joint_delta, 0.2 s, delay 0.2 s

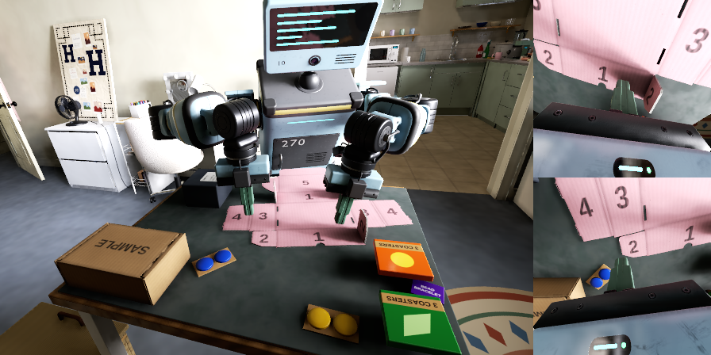R joints 137 41 -90 85 -81 96 -128, 592 -248 94, 2 3 -100, 12 99 3, 0. L joints 131 2 -87 57 100 -87 47, 616 -39 59, -2 -20 -98, 13 97 -20, 0. Torso joints 266. Base. Camera 1116 -242 419, -90 7 -43, 10 99 -6

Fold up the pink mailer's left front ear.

R478531486520471488483500 L499499500499499501500500 B500500500
